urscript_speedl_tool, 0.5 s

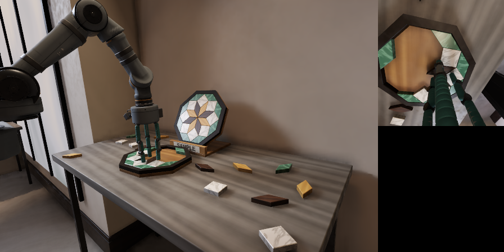R -169 276 778, 1 100 1, 27 0 -96, 50. Base. Camera 317, -1 21 98, 100 6 0

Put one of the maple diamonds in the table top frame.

speedl(in_tool([-0.111, -0.087, -0.044, -0.01, -0.01, 0.06]), a=5)
rq_move(143)
set_base([0.000, 0.000, 0.000])
